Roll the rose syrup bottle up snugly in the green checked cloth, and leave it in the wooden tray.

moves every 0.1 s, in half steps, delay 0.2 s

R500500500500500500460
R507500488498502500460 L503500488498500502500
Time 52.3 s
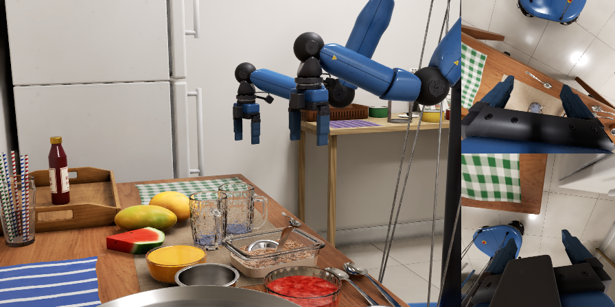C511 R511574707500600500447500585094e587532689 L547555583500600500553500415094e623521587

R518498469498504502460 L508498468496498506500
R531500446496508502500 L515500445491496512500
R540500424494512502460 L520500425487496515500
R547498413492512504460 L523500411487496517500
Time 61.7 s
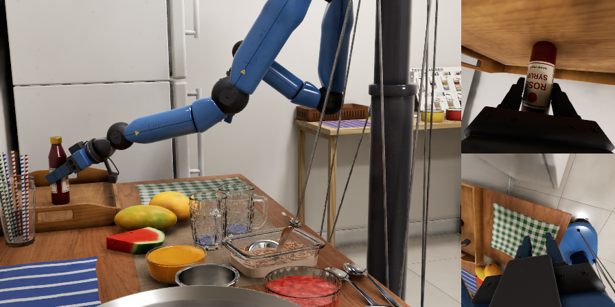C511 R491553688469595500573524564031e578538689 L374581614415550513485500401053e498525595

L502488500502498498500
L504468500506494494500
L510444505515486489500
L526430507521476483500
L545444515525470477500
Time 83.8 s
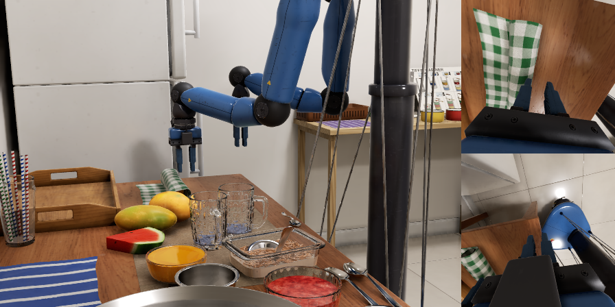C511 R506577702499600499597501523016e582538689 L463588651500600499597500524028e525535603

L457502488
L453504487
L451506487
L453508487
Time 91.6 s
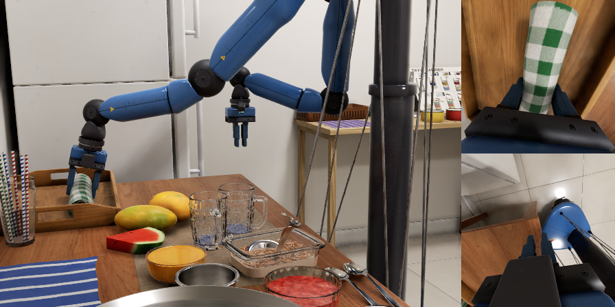C511 R505577702500600499597501523016e582538689 L393593607475597493593525525054e484514598

L506508500
hold
L502500500
hold
hold
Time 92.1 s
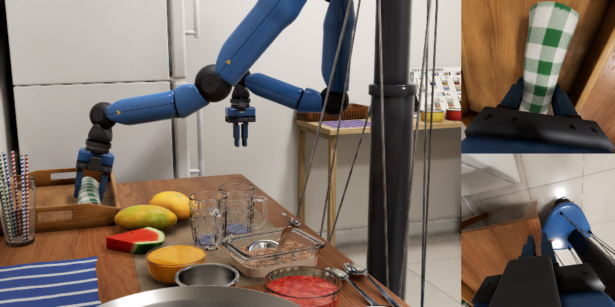C511 R506577702499600499597501523016e582538689 L398595608477597493594524525054e488517598

L500496500
hold
hold
hold
L502496500
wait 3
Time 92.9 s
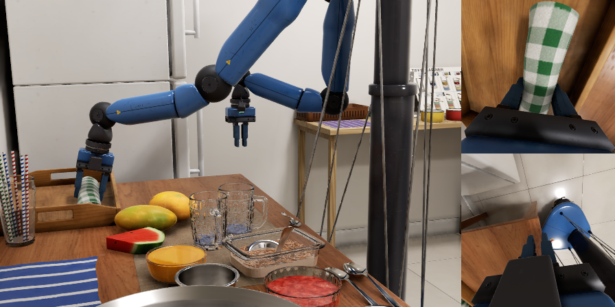C511 R505577702500600499597501523016e582538689 L398595608477597494594524525054e488517598

L500500500500500500522
hold
L500498500
hold
hold
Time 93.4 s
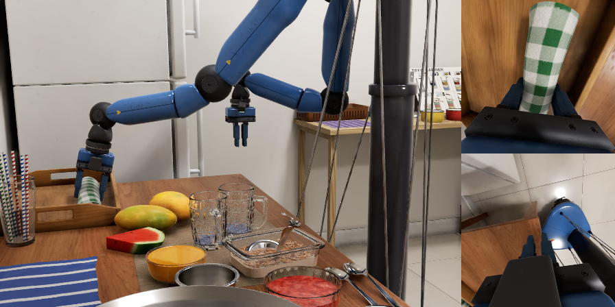C511 R506577702499600499597501523016e582538689 L398595608477597494594524525056e488517598

hold
L502498500
L506482500
L512462503500500500518
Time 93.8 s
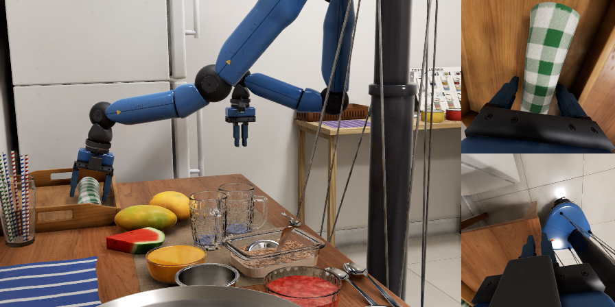C511 R506577702499600499597501523016e582538689 L398595608477597494594524525076e488517598

L524436503
L538420500
L558422493
L579434486
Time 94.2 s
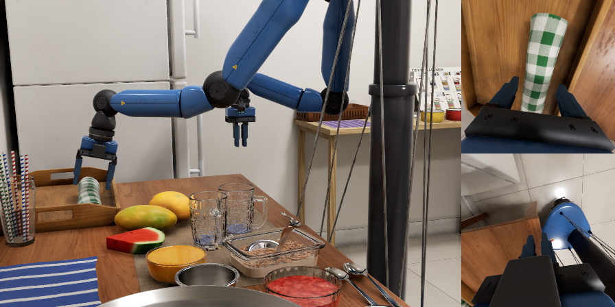C511 R505577702500600499597501523016e582538689 L402584608476597494594524525076e493521597

L587446483
L585454483
L571464486
L551474489500500498500
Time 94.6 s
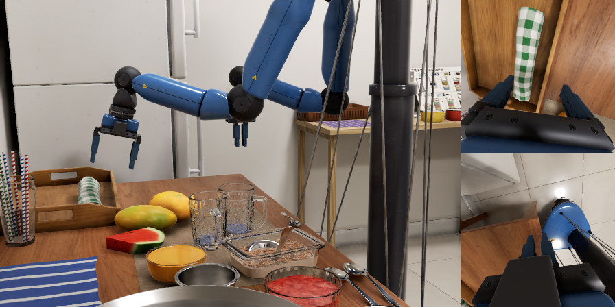C511 R506577702499600499597501523016e582538689 L419570606476597494594525525094e508530595

L526486493
hold
hold
hold
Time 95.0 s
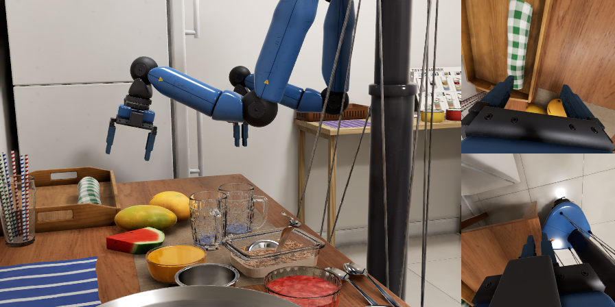C511 R506577702499600499597501523016e582538689 L428565604476597494594524525094e516533593

hold
hold
hold
hold
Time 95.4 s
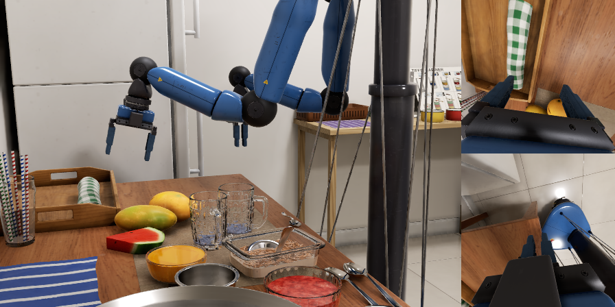C511 R506577702499600499597501523016e582538689 L428566604477597494594524525094e516533593

hold
hold
hold
hold
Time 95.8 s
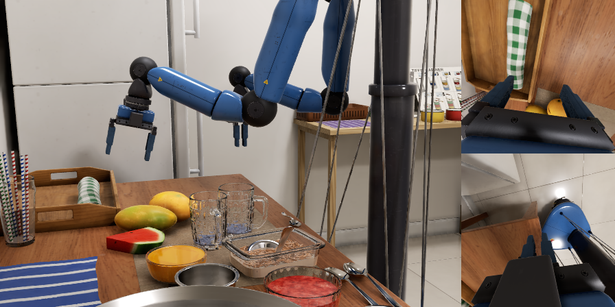C511 R506577702499600499597501523016e582538689 L428566604477597494594524525094e516533593

hold
hold
hold
hold
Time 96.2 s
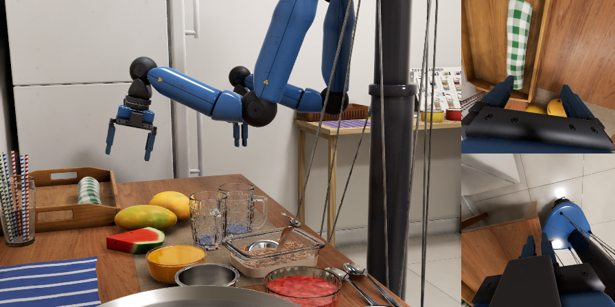C511 R506577702499600499597501523016e582538689 L428566604477597494594524525094e516533593

done
